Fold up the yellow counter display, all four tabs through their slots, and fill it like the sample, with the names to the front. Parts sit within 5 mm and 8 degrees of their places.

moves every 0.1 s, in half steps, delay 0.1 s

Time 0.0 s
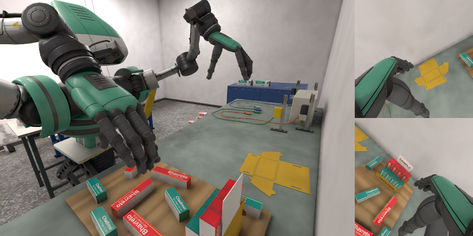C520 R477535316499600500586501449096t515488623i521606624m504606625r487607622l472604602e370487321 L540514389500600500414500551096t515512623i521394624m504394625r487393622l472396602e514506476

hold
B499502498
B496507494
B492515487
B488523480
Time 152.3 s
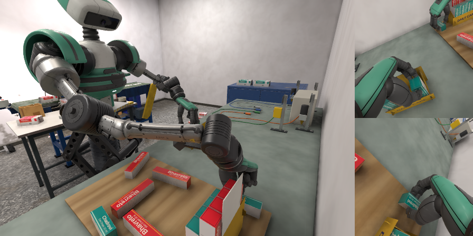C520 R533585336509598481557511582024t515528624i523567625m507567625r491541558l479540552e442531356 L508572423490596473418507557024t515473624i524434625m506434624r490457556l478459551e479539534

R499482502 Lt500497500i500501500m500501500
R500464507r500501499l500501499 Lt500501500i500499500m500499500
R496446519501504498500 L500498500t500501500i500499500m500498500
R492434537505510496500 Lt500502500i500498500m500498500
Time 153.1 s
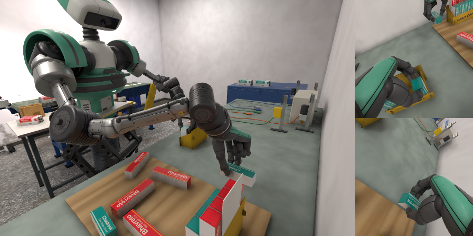C520 R531566350515598487571499570024t515528624i523567625m507567625r490542556l478542551e429541354 L508571423490596473418507557032t515477625i524430625m506430625r490457556l478459551e480538534

R480452610526548475500e441570538 L504442508491490508500t500507500i500493500m500493501r500501502l501502502
R480458613526550475500e447566550 L514432515483478520500t500507500i500493500r500502506l501502506
R481464616525550474500e452564564 L522432527472464534500i500494500r500501504
R481464616525550474500e460562583 L529436534463454542500m500498500r500501507l500501503
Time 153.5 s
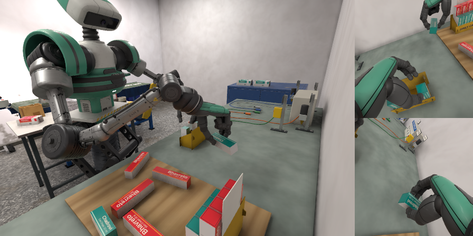C520 R527556372530595495588474539024t515528624i523567625m507567625r490542556l478542551e418555363 L509559425485592464412504547044t515483625i524423625m506423625r490459560l479461555e480536537

R479468617525550474500e467560603 L531446538460448547500m500499500l500500502
R481470616525550474500e470550603 L534452538458446546500r500501504l500500502
R481470616525550474500e475534586 L534460535458446546500r500500502
R480472613525550474500e486520569 L530466533460448547500l500500502
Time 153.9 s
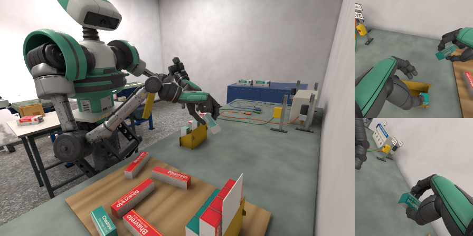C520 R524549396546589498589454501024t515528624i523567625m507567625r490542556l478542551e412565383 L516547431478570432403482514047t515484625i524422625m506422625r490460565l478461558e474537544

R483472600522544477500e499510554 L528472526460448547500r500500501
R487476583517536480500e512504541 L524478521460448547500
R492478561512524487500e522498521 L519484512463454542500
R493484542506516492500e524496505 L513490502469462534500
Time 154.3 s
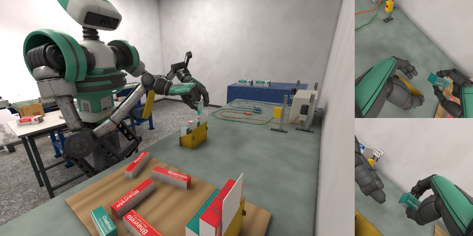C520 R522543415559581495576443469024t515528624i523567625m507567625r490542556l478542551e413566392 L522541436488541410414451489047t515484625i524422625m506422625r490460566l478461559e468540547

R496492522502508497500e517496498 L507496490479472524500
L502500481486482515500
L499502484494490508500
L499502494
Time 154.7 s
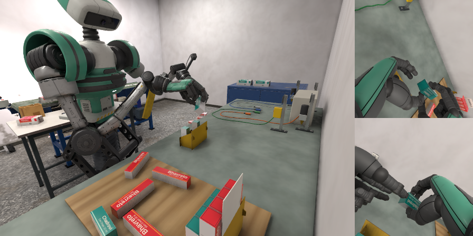C520 R521542420560579494573442464024t515528624i523567625m507567625r490542556l478542551e415566392 L523539433500527404425436483047t515484625i524422625m506422625r490460566l478461559e467545543

L500500500500500500500
hold
hold
hold
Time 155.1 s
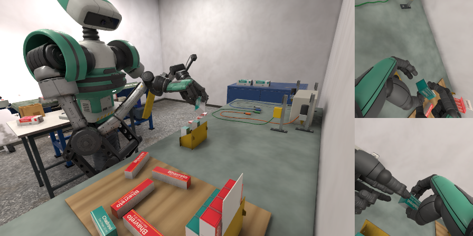C520 R521542420560580494573442465024t515528624i523567625m507567625r490542556l478542551e415566392 L523540433500527404426436482047t515484625i524422625m506422625r490460566l478461559e467545543

hold
hold
R500500500
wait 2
L501506488498494503500
L502510474496490505500
L502514464496492505500
L503512462t500497500i500503500m500503500
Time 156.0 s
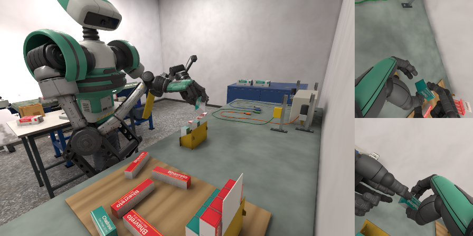C520 R521542420560580494573442465024t515528624i523567625m507567625r490542556l478542551e415566392 L524541430504525403428434480047t515484625i524422625m506422625r490460566l478461559e467547538

L504510471t500491500i500508500m500509500
R500500500 L502506481t500488500i500512500m500512500
L500502490500498500500t500497500i500501500m500501500
Lt500493498i499504499m500503498r500500498l501500499
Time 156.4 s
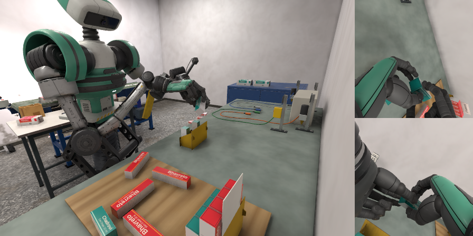C520 R521542419560580494573442465024t515528624i523567625m507567625r490542556l478542551e415566391 L524543424504525403428433480029t515476625i524431626m506432626r490460566l478461559e468549534

Lt501490497i499504499m500503498r500500497l501500497
Lt501489498m500506499r500500497
Ri500494498m499495498r500501499 Lt501491498r500500497l501500497
Lt501491498i500504499m500503499r500500497l501499498
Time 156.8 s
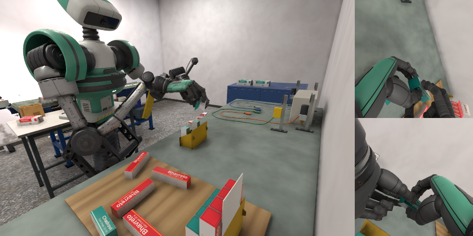C520 R521542419560580494573442465024t515528624i523567625m506567625r490542556l478542551e415566391 L524543424505525403429433479025t515473624i523433625m506433625r490460563l479461556e468549534

Lt501490498i500505499m500504499r500500497l501499498
Rt500507499i500495499m500497499 Lr500500497l500500498
Rt500502500i500499500m500499500e503498492 Ll500500498
R497496500t500499500i500501500m500501500e508496483 Lr500499497l500500498
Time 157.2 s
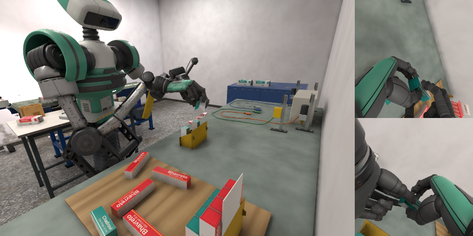C520 R521542419560580494573442465024t515528624i524567625m506567625r490543556l478542551e415566391 L524543424505525403429433479024t515473624i524434625m507434625r490460560l479460554e468549534

Ri499502500m500501500e508494479 Ll500499498
R496494499t500498500i500502500m500502500e510494480
R492490501t500498500i500502500m500503500e509494482
R486484502t500494500i500505500m500506500r500499502l500499501e512492481 Lr499499499l500499499
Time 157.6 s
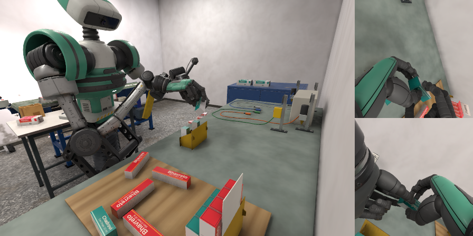C520 R520541419560579494573442465029t515526624i524570625m506569625r490543556l478542551e417564387 L524543424505525403429433479024t515473624i524433625m507434625r490459557l479459552e468549534

R478470503t500491500i500508500m500508500e518488476
R470464497502502501500t500492500r500498506l501498505e522486471 L499498502
R462468474510518497500m500504500r500499504l500499504e511490476 L500492513504504498500r500499499
R458482446518536496500t500497500i500502500r500498504l500500504e490502493 L500486523509510492500
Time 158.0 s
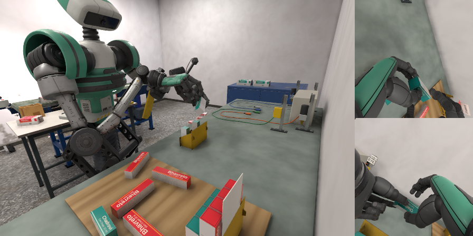C520 R514535418561579493571442460045t515517624i524577625m506577625r490541561l478540555e420562382 L524543425504526403428434479024t515473624i524433625m507434625r490458556l478458551e468549535

R461504416530556493500r500500505l500499504e470512513 L501480526517522480500
R465522396537570490500l501499504e464518525 L498478523526534469500
R468536383539574492500e462516524 L496476519536546459500
R467540378536570492500e464514521 L492478514543552452500
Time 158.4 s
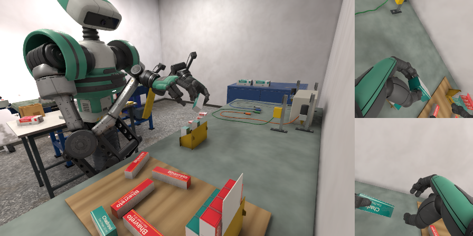C520 R507538398561578485542453422047t515516624i524578625m506578625r490540565l479539559e414565385 L523539430490542410413453487024t515473624i524433625m507434625r490458556l478458551e473541541

R465540376532564494500e466510515 L491478508546556449500
R461540376529560494500e469508512 L486482505546556449500
R457538378528556493500e470506507 L485486504546556449500
R453538380525552494500e470506507 L482494501546556449500
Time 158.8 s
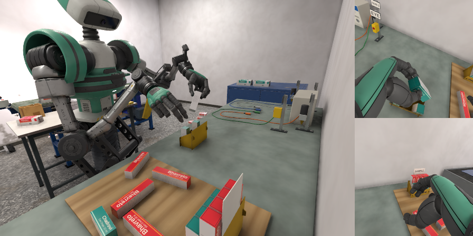C520 R499546373557579477502471404048t515515624i524578625m506578625r490541566l479539559e407567387 L521536432480574435402487515024t515473624i524433625m507434625r490458556l478458551e480531542

R446536382525548494500e471506506 L481502498546556449500
R439536384524546495500e472504507 L481510496544556451500
R433536390524544495500e474504508 L482526497538548456500
R427538395522544497500e474502511 L485536496531538466500
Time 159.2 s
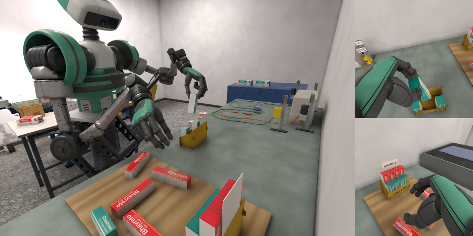C520 R487553350552581474471488405048t515515624i524578625m506578625r490541566l479539559e401568388 L517540433491594468414509550024t515473624i524433625m507434625r490458556l478458551e484526540

R416540402521544496500e472504514 L490544497517522480500
R410540410521544496500e472502517 L496540499506510492500
R403542419524544495500e474504521 L499528502
R398544433524544495500e476502525
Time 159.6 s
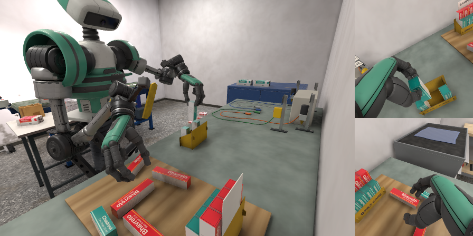C520 R469561331547583472444504418048t515515624i524578625m506578625r490541566l479539559e395568391 L516548433497597476421512560024t515473624i524433625m507434625r490458556l478458551e483527541

R402546454520540497500
R416542472515532496500
R441538486508520499500
R462534491504510501500
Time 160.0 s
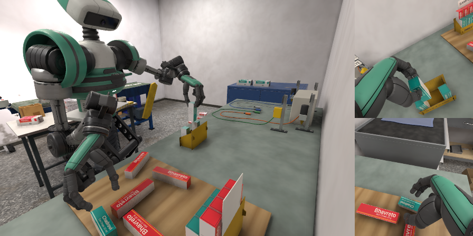C520 R451569324543585471427514433048t515515624i524578625m506578625r490541566l479539559e390569398 L516548433497597476421512560024t515473624i524433625m507434625r490458556l478458551e483527541

R482522497
hold
hold
hold
R504512495e483498482 L497508498500496497500
